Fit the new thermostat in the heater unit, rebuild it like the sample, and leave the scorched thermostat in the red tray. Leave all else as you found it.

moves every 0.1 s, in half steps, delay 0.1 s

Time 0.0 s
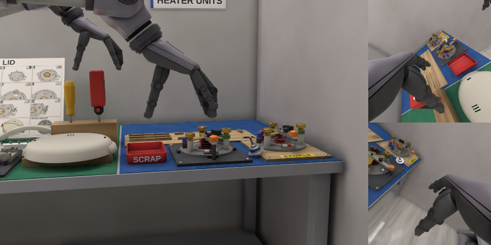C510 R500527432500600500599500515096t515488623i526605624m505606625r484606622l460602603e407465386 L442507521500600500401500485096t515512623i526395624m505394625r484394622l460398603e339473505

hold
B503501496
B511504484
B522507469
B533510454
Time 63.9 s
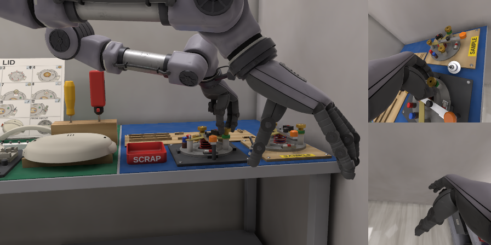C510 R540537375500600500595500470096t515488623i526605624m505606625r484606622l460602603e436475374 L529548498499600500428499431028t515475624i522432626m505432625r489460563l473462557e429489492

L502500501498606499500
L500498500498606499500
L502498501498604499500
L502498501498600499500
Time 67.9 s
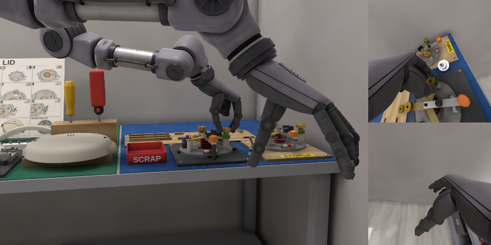C510 R541537374500600500595500470096t515488623i526605624m505606625r484606622l460602603e436475375 L530548498500600498421499439019t515470624i522436625m505437625r488457556l472460551e429489492

L500500500503392500500
L500500500502390501500
L500500500500392503500
L500500500500392503500
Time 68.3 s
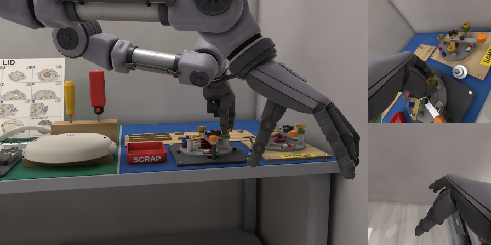C510 R541537375500600500595500470096t515488623i526605624m505606625r484606622l460602603e436475375 L530548498501600499489499401019t515470624i522436625m505437625r488457556l472460551e445487479

L500498500502392504500
L498498499500392503500
L500500500500390503500
L498498499500404503500
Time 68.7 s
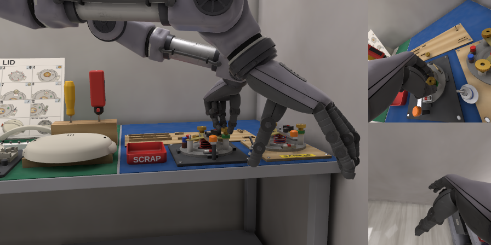C510 R541537375500600500595500470096t515488623i526605624m505606625r484606622l460602603e436475375 L530548498501600500565499424019t515470624i522436625m505437625r488457556l472460551e469476474

L498498499502446501500
L498500499500484500500
hold
hold
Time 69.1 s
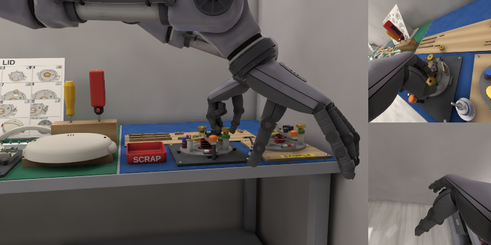C510 R541537375500600500595500470096t515488623i526605624m505606625r484606622l460602603e436475375 L530548498500600500582500442019t515471624i522436625m505437625r488457556l472460551e476470473

Lt501492498i500504499m500503499
L500500500500504500500t500498500i500501500m500501500
L500500500500514500500t500501500i500499500m500499500
L500500500500528500500
L500500500500560500500t500501500i500499500m500499500
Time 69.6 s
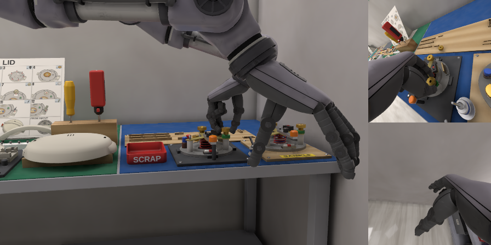C510 R541537375500600500595500470096t515488623i526605624m505606625r484606622l460602603e436475375 L530548498500600500577500436022t515472624i522435626m505436626r488457556l472460551e473473473

L500500500500592500500i500499500m500499500
L497502500500604500500t500503500i500497500m500497500
L498500499501608498500
L500500500501610498500r500500501
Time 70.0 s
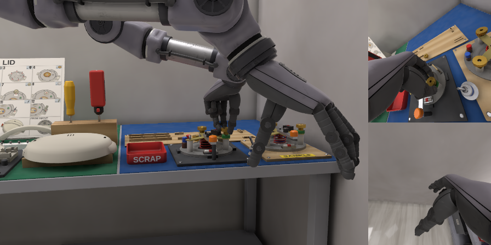C510 R541537375500600500595500470096t515488623i526605624m505606625r484606622l460602603e436475374 L530548498499600499522499402026t515474624i522433626m505434626r488457556l472460551e452485476

L499500502501610498500t500500499m500499500r500502505l500501504
L500500503501608498500t500499500r500503506
L502500501498606499500r500502507l500501505
L502498501498610499500r500500505l500501504
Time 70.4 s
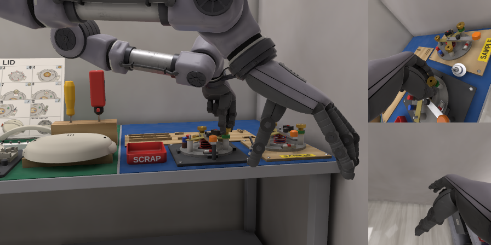C510 R540537375500600500595500470096t515488623i526605624m505606625r484606622l460602603e436475374 L529548498499600500445500417028t515475624i522432626m505432626r489460561l473461555e433489487

L500498500498610499500r500500504l500501504
L500500500498608499500
L502498501498608499500
L502498501498604499500
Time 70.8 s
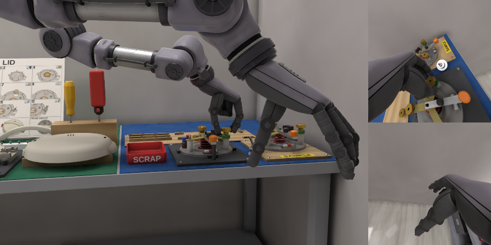C510 R540537375500600500595500470096t515488623i526605624m505606625r484606622l460602603e436475374 L529548498499600501401499483027t515474624i522432626m505432626r489460566l473462559e426485505

L502498501497602498500
L502500501497600500500
L503498502499598502500
L504496501497600500500
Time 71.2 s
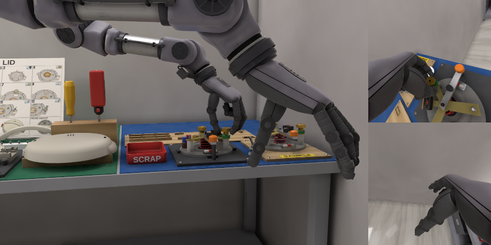C510 R540537375500600500595500470096t515488623i526605624m505606625r484606622l460602603e436475375 L529549498499600502417499556027t515474624i522432626m505432626r489460566l473462559e434477518

L503496500497604500500
L503496500497608500500
L504496501498608503500
L503498500498610503500
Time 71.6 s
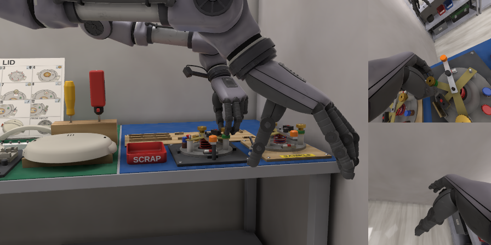C510 R540537375500600500595500470096t515488623i526605624m505606625r484606622l460602603e436475375 L529549499501600501480499598027t515474624i522432626m505432626r489460566l473462559e455473513

L502498497499608502500
L500496497500582503500
L500494497500540503500
L498496499500510503500
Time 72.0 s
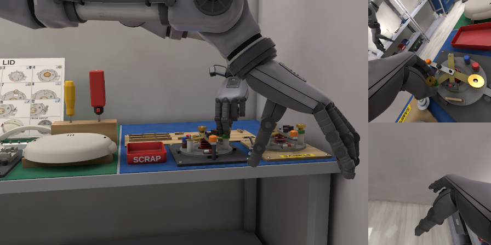C510 R541537374500600500595500470096t515488623i526605624m505606625r484606622l460602603e436475375 L530548498501600500544500590027t515474624i522432626m505432626r489460566l473462559e474466499

hold
hold
L500500500
hold
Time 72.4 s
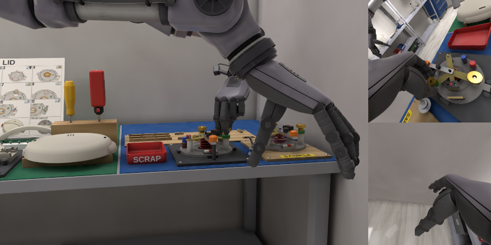C510 R540537375500600500595500470096t515488623i526605624m505606625r484606622l460602603e436475375 L530548498500600500546500589027t515474624i522432626m505432626r489460566l473462559e475466498

L499500502
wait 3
Lt500498500i500503500m500503500
Lt500495500i499506500m500506500
L500500500500498500500
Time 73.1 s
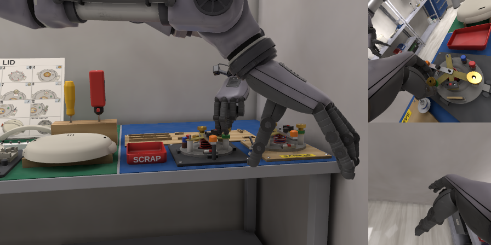C510 R541537375500600500595500470096t515488623i526605624m505606625r484606622l460602603e436475375 L529548498500600500545500589023t515472624i522434626m505435626r489460566l473462559e475466498

Lt499500500i499506500m500506500
L500500500500498500500t500496499i500503499m500502499
L500500500500496500500t501491497i500504498m500504497r500500498l500500498
L500500500500490500500t502485496i500505498m500505497r500500497
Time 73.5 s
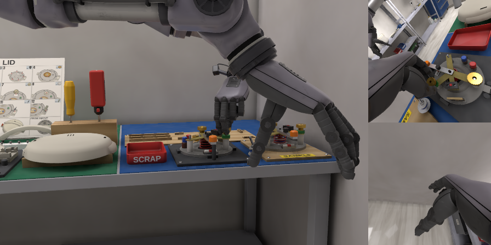C510 R541537375500600500595500470096t515488623i526605624m505606625r484606622l460602603e436475375 L529548498500600500544500590020t515472624i522437626m505437626r489460565l473462559e474467499

L500500500500476500500i500506498r500500497l500500497
L502502501501442498500t501487497m500506498r500500497
L502502501501410498500t501490497m500505498r500500497l500500498
L497500500498398499500t501491498i500505499r500500497l500500498
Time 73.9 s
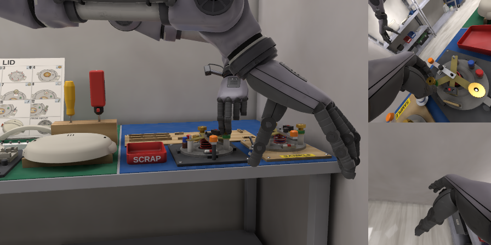C510 R541537375500600500595500470096t515488623i526605624m505606625r484606622l460602603e436475374 L530548498500600502504499600019t515470624i522436625m505436625r489460561l473462556e460472509

L497500500498392499500t501490498i500506499r500499497l500500498
L499500502498394499500t502489497i499507498m500507498r500499497l500499498
L497502500498396499500t502488497l500499498
L497500500500398497500r500499498l500499498
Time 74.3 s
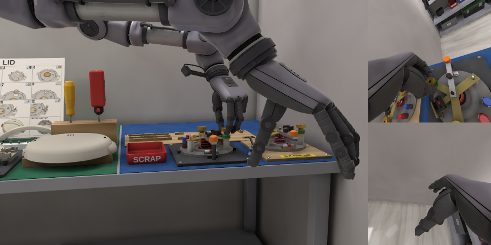C510 R541537375500600500595500470096t515488623i526605624m505606625r484606622l460602603e436475374 L529548498498600501432499574019t514470624i522436625m505436626r488459558l473462553e438476519

L498500499500398497500m500507497
L500500500500400497500r500499499l500499499
L500500500501400498500
L499500502503396500500
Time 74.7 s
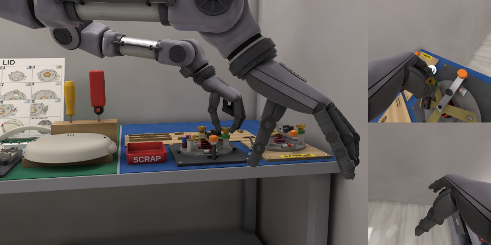C510 R541537375500600500595500470096t515488623i526605624m505606625r484606622l460602603e436475375 L529548498499600499400499507019t515470624i522436625m505436625r488458556l472461552e426483509

L499500502503394500500
L499500502503390500500
L499500502503390500500
L499500502504390501500
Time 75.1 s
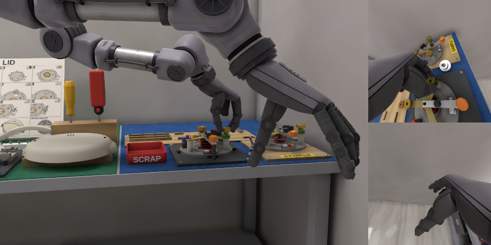C510 R541537374500600500595500470096t515488623i526605624m505606625r484606622l460602603e436475375 L530548498500600498426499432019t516470624i522436625m505436625r488458556l472461551e430489491

L499500502503392502500t501490497m500506498r500499500l500499499
L499500502502392501500t501491497i499507498m500505498
L497500500502392501500t500492498i500506499m500504499
L497500500502394501500t500490498
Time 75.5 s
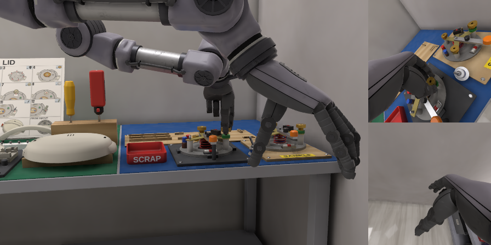C510 R541537375500600500595500470096t515488623i526605624m505606625r484606622l460602603e436475375 L530548498501600499498499400019t516471624i522436625m505437625r488457556l472460551e448486478

L497500500500392503500t500491498
L497500500500392503500
L497500500499394502500t501489497i500506498m500505498
L497500500500420500500t501488497i500507498
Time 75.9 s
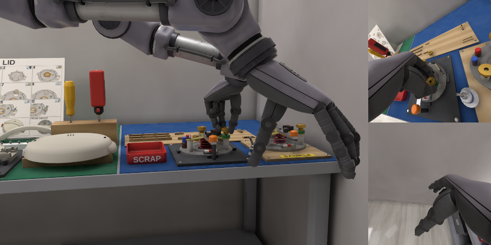C510 R541537375500600500595500470096t515488623i526605624m505606625r484606622l460602603e436475375 L530548498501600500571499430019t515471624i522437626m505437625r488457556l472460551e470474474

L497500500502462501500t501487496
hold
hold
L497500500i500506498
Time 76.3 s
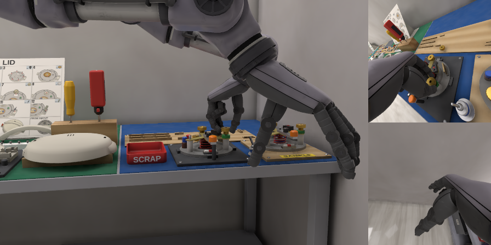C510 R541537375500600500595500470096t515488623i526605624m505606625r484606622l460602603e436475375 L530548498500600500582500443019t515471624i522437625m505438625r488457556l472460551e475470473

Lt501494498i500503499m500502499
L497500500500506500500t500500501i500499500m500499500
L499500502500516500500t500501500
L500500500500530500500i500499500m500499500
L500502500500560500500t500500499i500499500m500499500
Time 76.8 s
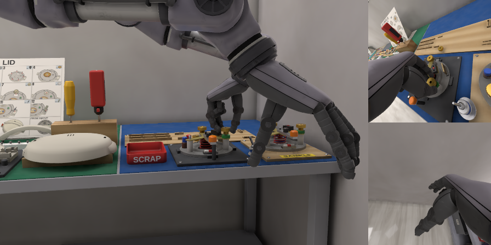C510 R541537375500600500595500470096t515488623i526605624m505606625r484606622l460602603e436475375 L529548498500600500575500434023t515474625i522436625m505436625r488457556l472460551e472473474

L500502500500590500500i500498500m500498500
L497502500500604500500t500503500i500497500m500496500
L500500500500610500500i500497500m500497500
L500500500501608498500
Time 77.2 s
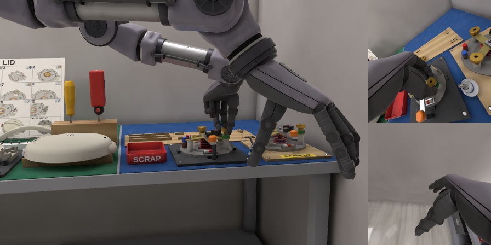C510 R540537375500600500595500470096t515488623i526605624m505606625r484606622l460602603e436475374 L529548498499600499512500401028t515476624i522433625m505433625r488457556l472460551e452485476

L500498500500610497500t500499500i500498500m500499500r500502504l500502503
L499498502500608497500i500499500r500503506l500501504
L500498503501608498500r500502507l500501505
L502500501501610498500r500501505l500501505
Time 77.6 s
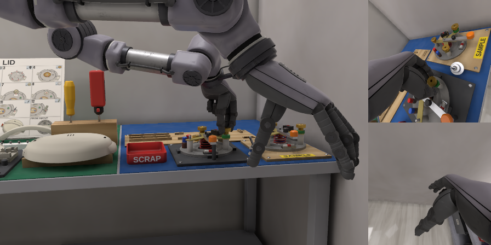C510 R540537375500600500595500470096t515488623i526605624m505606625r484606622l460602603e436475374 L529548498499600500436499423028t515475624i522432625m505432625r489460562l473461555e433489487

L503500500498608499500r500500504l500501504
L500498500498610499500l500501503
L502496501498608499500
L502496501497606498500
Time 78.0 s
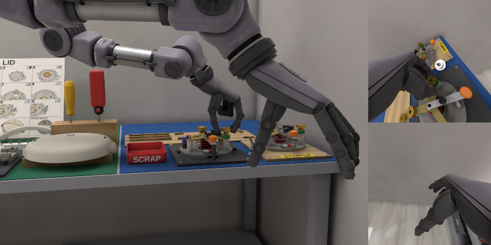C510 R540537375500600500595500470096t515488623i526605624m505606625r484606622l460602603e436475375 L529548498498600501400499493028t515475624i522431625m505432625r489460566l473462559e426485505

L503496500497602498500
L502498501498600499500
L502500501499600502500
L502498501499602502500
